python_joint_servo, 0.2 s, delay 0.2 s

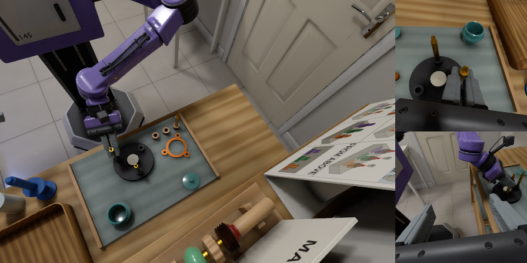R joints 139 100 48 134 -15 -72 133, 352 -170 263, 1 92 -40, 100 1 5, 94. L joints 106 29 64 116 21 72 75, 552 28 124, 74 -16 -66, -21 -98 0, 11. Torso joints 669. Camera 822 87 781, -29 29 -91, 49 86 12
right.servo_j([2.431, 1.737, 0.832, 2.335, -0.263, -1.248, 2.330])
right.gripper.move(0.094)
left.servo_j([1.850, 0.513, 1.115, 2.025, 0.372, 1.254, 1.313])
left.gripper.move(0.011)
torso.move(0.669)

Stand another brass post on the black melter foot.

left.servo_j([1.832, 0.509, 1.104, 2.020, 0.344, 1.250, 1.331])
left.gripper.move(0.000)
